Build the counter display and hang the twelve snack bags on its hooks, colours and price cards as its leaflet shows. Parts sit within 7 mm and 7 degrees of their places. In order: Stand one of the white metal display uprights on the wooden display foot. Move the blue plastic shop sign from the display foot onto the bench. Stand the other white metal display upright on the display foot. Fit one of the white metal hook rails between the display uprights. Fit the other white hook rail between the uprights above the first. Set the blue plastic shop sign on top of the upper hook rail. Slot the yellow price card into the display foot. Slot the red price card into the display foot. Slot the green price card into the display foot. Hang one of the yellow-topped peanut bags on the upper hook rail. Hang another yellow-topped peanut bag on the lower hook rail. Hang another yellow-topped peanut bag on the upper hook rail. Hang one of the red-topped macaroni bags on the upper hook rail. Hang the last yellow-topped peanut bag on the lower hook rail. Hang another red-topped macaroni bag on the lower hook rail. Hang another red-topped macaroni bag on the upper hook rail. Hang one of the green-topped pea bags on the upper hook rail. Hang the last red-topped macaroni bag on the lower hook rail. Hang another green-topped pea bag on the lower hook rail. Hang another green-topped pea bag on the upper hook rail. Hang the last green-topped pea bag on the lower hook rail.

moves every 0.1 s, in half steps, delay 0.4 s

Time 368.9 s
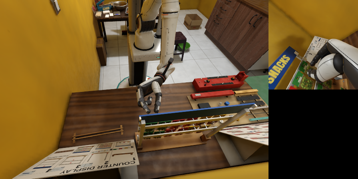C552 R521622314512506401401500488003t521549677i522583678m509562606r486557594l470556585e534529422

R596538540524492500500
R579532539516494499500
R558526534510496499500
R532514520
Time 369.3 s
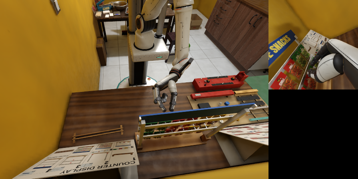C552 R545633323509532406401499490003t521549677i522583678m509562606r486557594l470556585e544527430

hold
hold
hold
hold
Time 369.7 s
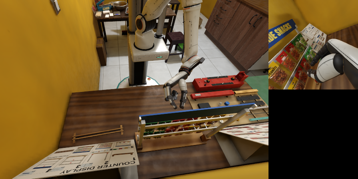C552 R560640331512542410401500487003t521549677i522583678m509562606r486557594l470556585e552528434

hold
R499506514t500495500i499506500
R503514527t500489500i499512500
R505520536t500485500i499516500
R506524543t500488500
